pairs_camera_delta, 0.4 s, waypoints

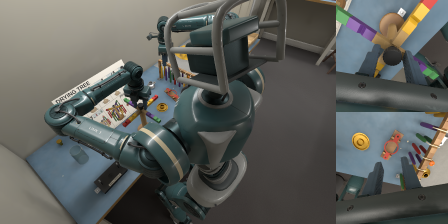R -16 -285 1030, 2 64 76, 16 -76 63, 32. L -132 -28 873, 3 64 77, 96 20 -20, 41. Base. Camera 851, -3 -65 -76

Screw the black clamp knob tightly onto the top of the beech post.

L: position x=+0 y=+0 z=+0 rotation rx=-1.2 ry=-31.3 rz=-37.8 | base forward=+0 left=+0 turn_left=+0.0
